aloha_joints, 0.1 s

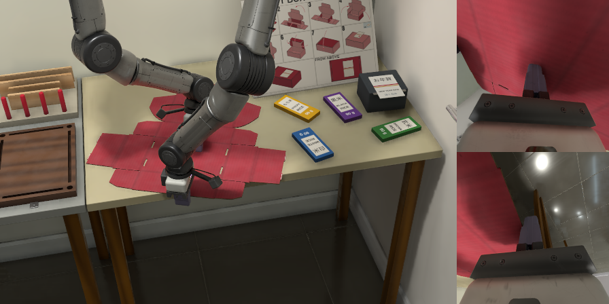R joints -37 -7 -38 56 -47 -38 163, -125 8 -4, 0 0 -100, -100 6 0, 0. L joints -10 1 -50 64 10 -73 134, 74 7 15, -38 2 -92, 92 -5 -38, 0. Torso joints 711. Base. Camera -1354 -324 1216, 76 13 -64, 14 -99 -3
[-0.173, 0.014, -0.881, 1.120, 0.173, -1.269, 2.333, 0.00, -0.653, -0.117, -0.667, 0.972, -0.822, -0.658, 2.843, 0.00, 0.711, 0.000, 0.000, 0.000]

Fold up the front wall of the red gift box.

[-0.163, 0.005, -0.881, 1.080, 0.172, -1.235, 2.326, 0.00, -0.660, -0.116, -0.647, 1.008, -0.795, -0.668, 2.791, 0.00, 0.709, 0.000, 0.000, 0.000]
